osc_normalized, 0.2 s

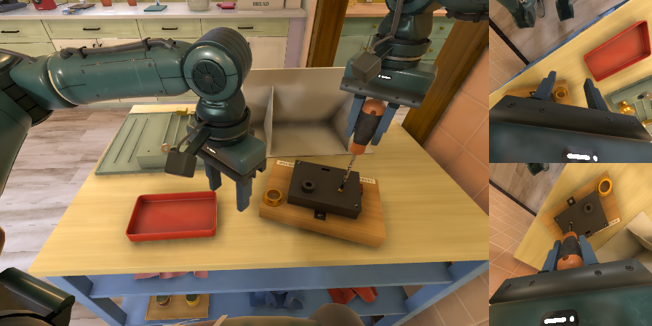R 499 -55 233, -1 -1 -100, 28 96 -1, 33. L 343 139 171, 2 0 -100, 39 92 1, 54. Base. Head 19 42. Camera 108 28 469, 70 25 -67, 33 -94 0

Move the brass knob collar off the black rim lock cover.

[0.004, 0.007, 0.001, 0.003, 0.001, -0.635, 1.00, 0.000, 0.000, 0.000, 0.000, 0.000, 0.000, 0.01, 0.000, 0.000, 0.000, 0.000, 0.000]
